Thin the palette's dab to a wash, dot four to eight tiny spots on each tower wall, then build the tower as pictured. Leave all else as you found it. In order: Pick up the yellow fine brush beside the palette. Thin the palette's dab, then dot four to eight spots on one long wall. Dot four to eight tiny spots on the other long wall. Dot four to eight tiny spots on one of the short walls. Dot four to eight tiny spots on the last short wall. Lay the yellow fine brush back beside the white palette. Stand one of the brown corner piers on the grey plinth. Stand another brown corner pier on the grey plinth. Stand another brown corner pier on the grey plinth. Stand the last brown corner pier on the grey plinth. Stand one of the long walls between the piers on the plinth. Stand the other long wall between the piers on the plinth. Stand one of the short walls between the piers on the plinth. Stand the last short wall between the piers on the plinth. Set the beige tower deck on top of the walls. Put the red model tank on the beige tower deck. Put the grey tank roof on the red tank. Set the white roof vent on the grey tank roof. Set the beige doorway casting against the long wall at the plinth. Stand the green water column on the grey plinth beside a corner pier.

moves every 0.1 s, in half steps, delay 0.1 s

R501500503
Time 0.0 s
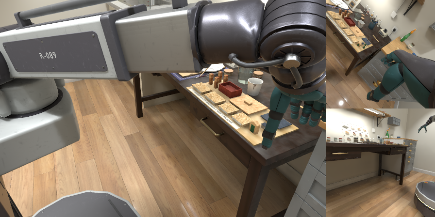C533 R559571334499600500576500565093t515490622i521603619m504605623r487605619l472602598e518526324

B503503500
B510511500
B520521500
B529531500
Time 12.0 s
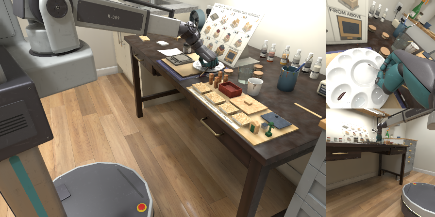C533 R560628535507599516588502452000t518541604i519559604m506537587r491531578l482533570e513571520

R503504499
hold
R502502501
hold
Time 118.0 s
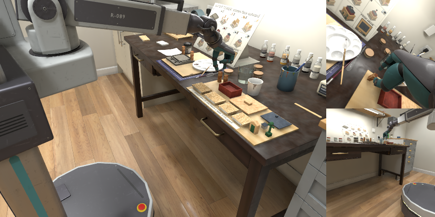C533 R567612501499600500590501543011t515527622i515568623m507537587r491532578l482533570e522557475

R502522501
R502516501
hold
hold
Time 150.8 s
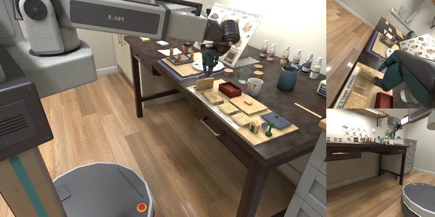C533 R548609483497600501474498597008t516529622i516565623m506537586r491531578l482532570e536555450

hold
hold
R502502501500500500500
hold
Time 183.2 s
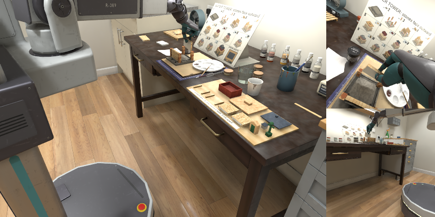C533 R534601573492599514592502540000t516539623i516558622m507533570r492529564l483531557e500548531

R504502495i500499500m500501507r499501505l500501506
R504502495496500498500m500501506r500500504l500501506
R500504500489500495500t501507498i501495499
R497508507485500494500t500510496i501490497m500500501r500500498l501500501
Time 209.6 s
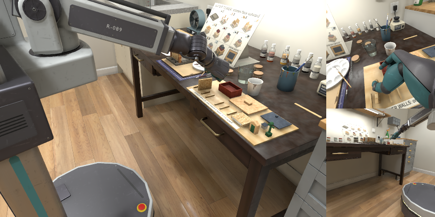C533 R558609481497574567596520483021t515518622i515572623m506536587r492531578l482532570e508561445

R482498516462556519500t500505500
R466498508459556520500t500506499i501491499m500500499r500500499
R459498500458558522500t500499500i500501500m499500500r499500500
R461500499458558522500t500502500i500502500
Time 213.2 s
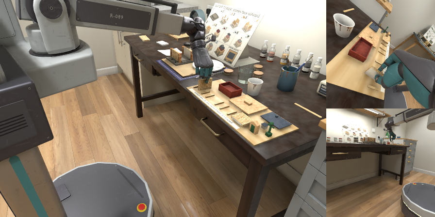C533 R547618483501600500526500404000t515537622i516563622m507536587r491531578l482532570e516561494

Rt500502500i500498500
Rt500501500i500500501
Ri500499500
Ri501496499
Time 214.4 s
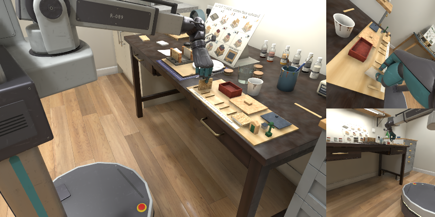C533 R547618483501600500526500404000t516542620i516561622m506536585r492530576l482531567e516561494

Rm500498496r500499496l501499496
Rm500498496r500499496l501499496
R502498501m500498496r500499496l501499496
R500494504m500498496r500499496l501500497
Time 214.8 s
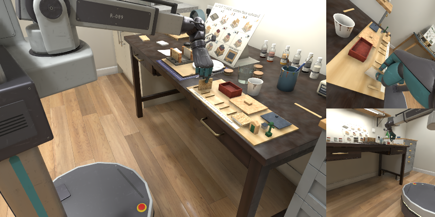C533 R547618483501600500526500404000t516543621i516561622m506536583r492529572l483530562e516561494

R498486516501498498500m500499496r500499496l501500497
R492478536m501499496r500499496
R487472562502496496500
R481468587502494494500i502485496m500499496r500500497l500501499
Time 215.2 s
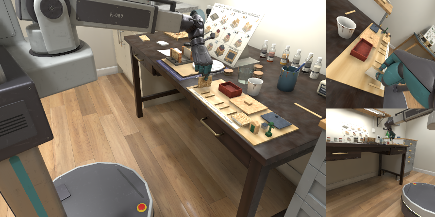C533 R546615486501600501527500404000t516543621i516561622m506535580r492528568l484530558e515559497

R477468607502494494500
R475470617502492494500
R474470624502492494500m501499496r500501498
R472470623503492493500
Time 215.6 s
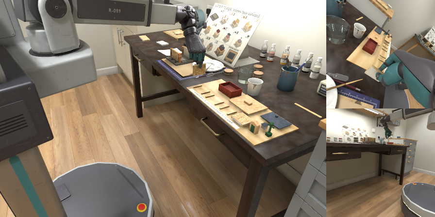C533 R542608508506600502532500405000t516543621i516561622m506535577r492528566l483531557e509554514

R472470625505492493500i502486496m500499496r500501498
R472470625505492493500m500499496
R473474621504492495500
R475476617502492494500
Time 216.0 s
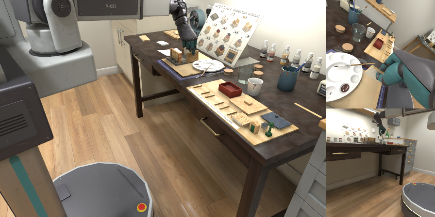C533 R535602534511599504537500407000t515543621i516561622m507534573r492529565l483531557e502549535

R480482600502494494500m500499497r499500498
R485488578504494495500
R489496552
R495502526
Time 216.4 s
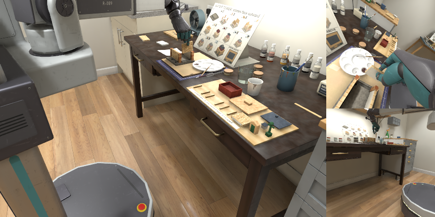C533 R530598555515599506541500409000t515543621i516562622m507533571r492529564l483531557e496547553

R501504509
hold
R503500499
hold
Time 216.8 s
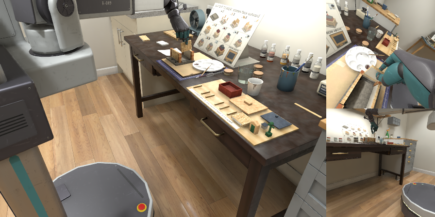C533 R529598559515599507542500409000t515543621i516562622m507533570r492529564l483531557e495547557

hold
hold
hold
hold
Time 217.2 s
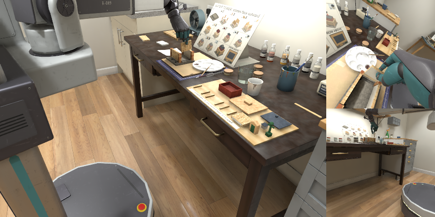C533 R529598559515599507542500409000t515543621i516562622m507533570r492529564l483531557e495547557

R503500497
hold
hold
hold
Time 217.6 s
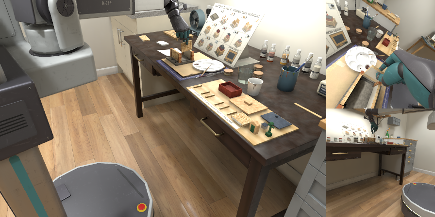C533 R530598559515599507542500409000t515543621i516562622m507533570r492529564l483531557e496547556

R499502502496502494500
R498506506492506488500
R498510506
R501512503
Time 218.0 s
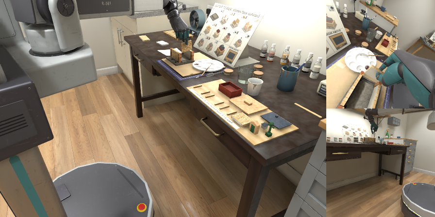C533 R529599559519598504540496408000t515543621i516562622m507533570r492529564l483531557e494549558

R503512499
R501508498
R497504497
R497502497499500502500
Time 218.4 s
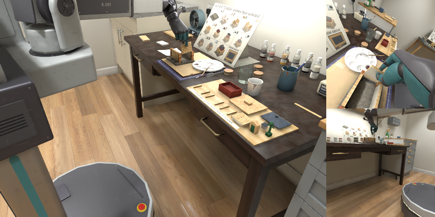C533 R529601559520598503539495408000t515543621i516562622m507533570r492529564l483531557e494551559

R503502499496500509500
R507504503493500517500
R513508505490500520500
R514514504490500520500
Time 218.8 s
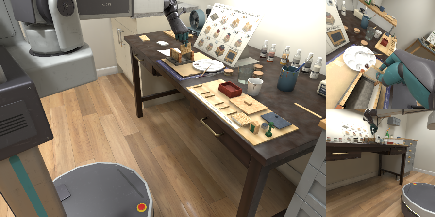C533 R529602559515599501539495408000t515543621i516562622m507533570r492529564l483531557e496551560

R512520503495500513500
R506526500
R503528499
R503526499
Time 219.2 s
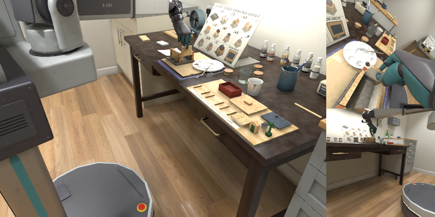C533 R531606560505600496540494409000t515543621i516562622m507533570r492529564l483531557e501554564

R503522499
R503516499
hold
hold
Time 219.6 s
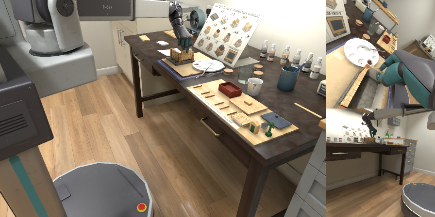C533 R531611560505600496540494409000t515543621i516562622m507533570r492529564l483531557e502558564

R500500500
hold
hold
hold
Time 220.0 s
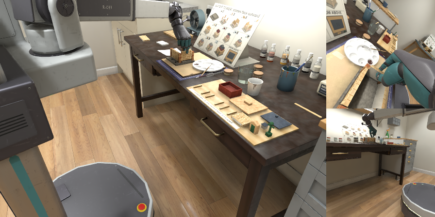C533 R531611560506600496540494409000t515543621i516562622m507533570r492529564l483531557e501559564

hold
R500502500
R500508500501500498500
R500512500
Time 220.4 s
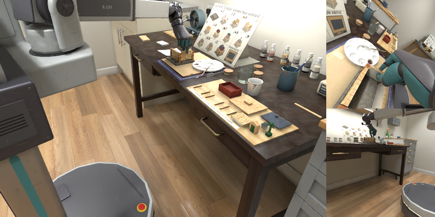C533 R530611560506600496540494409000t515543621i516562622m507533570r492529564l483531557e501559564

R500512500
R500508500
R503506499
hold
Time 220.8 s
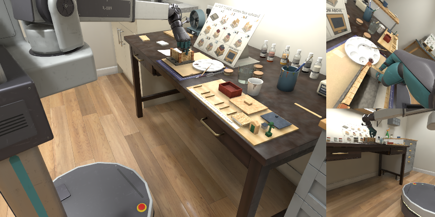C533 R530614560506600496540494409000t515543621i516562622m507533570r492529564l483531557e501561564

hold
hold
hold
Rt501507497i501492498r500500499
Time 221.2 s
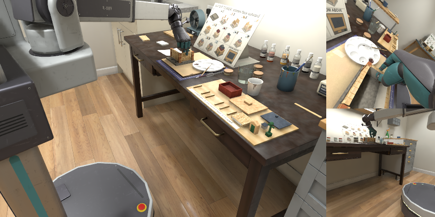C533 R530614560506600496540494408000t515544621i516562622m507533570r492529564l483531557e501561564

R501500498t501500500i500499500m500500499r500499500l499500500
Rt500499500i500501500m500500501r499500500l499500500
Rm500500501r500500499l501500500
Rt500499500i500501500m500500499r500501500l501500500
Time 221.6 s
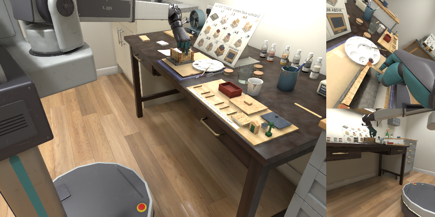C533 R530614560506600496540494409000t516542621i516563622m507533570r492528565l482531556e501561564

R503498499m500500499
R503492499t500495500i500505501m500500501r500500501l500500501
R503484493t500486500i500508500m500500503r500500505l500500506
R507474477499500502500t500483500i500511500m500500508r500499506l500500505
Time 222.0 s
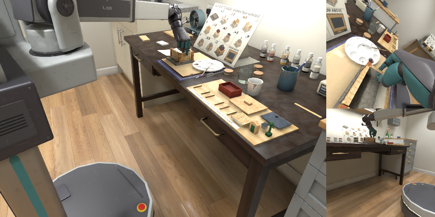C533 R530613560506600496540494409000t515540621i516565623m507533570r492529565l483531556e501561564

R515466459498500506500t499484501i499512500m500502512r499502508l500501509
R525466430496500509500t500486501i500512500l500500504
R533474405495500511500t500487500i500511499m499502505r500502505l500501505
R539488386496500514500t500488500i500511499m499501503r500501503l500501504
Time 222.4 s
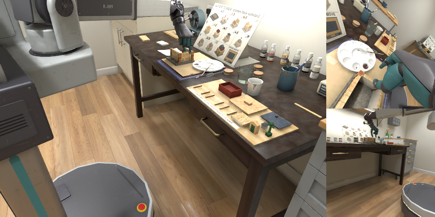C533 R533607552503600495540494409020t515521622i515579623m507534582r491530574l482531565e504555556

R543502377496500516500t500489500i500510499m500501503r500501503
R546510370494500515500i500506499m500501503l500501504
R546514370494500515500i500502500l500501502
R546514370494500515500i500499500l500500502
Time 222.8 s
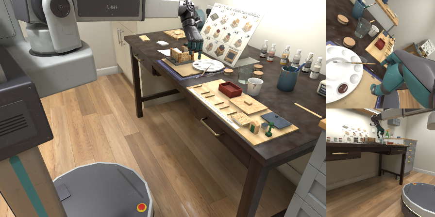C533 R541606527492599492541496409041t515508622i515591622m506536586r491531578l482532569e514554535

R548516370494500515500i500498501
R547514372492500514500
R546514370492500514500
R546516370494500515500
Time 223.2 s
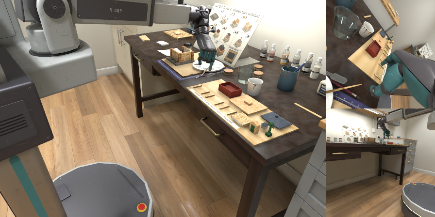C533 R550609499481598488541497409042t515506622i515590622m506536586r491532578l482532570e526556513

R546516370494498515500
R545514371494498515500
R546514370494500515500
R548516370492500514500
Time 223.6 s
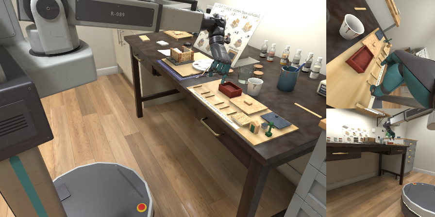C533 R559612472470594485542498409042t515506622i516589622m506536586r491532578l482532570e538559491

R548516370492500514500
R547516372494500515500
R546516374494498515500
R542514385493498512500
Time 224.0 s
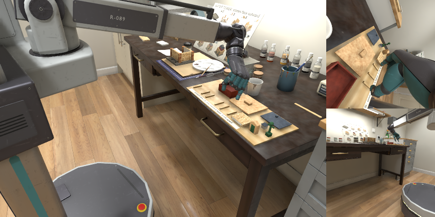C533 R569615445460590481542500409042t515506622i516589622m506536586r491532578l482532570e551563470

R536512404494498510500
R527508431495500507500
R519506456496500505500
R508504480
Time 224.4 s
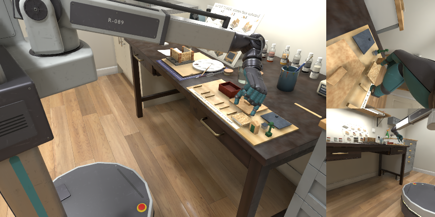C533 R576618424453585478542500409042t515506622i516589622m506536586r491532578l482532570e561567453

R504502495
hold
hold
hold
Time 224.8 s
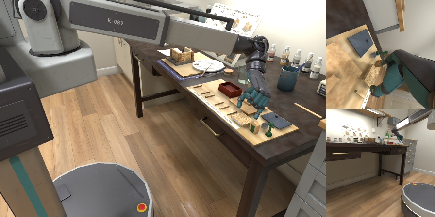C533 R577618421452585477542500409042t515506622i516589622m506536586r491532578l482532570e562568451

hold
hold
R499500502
hold
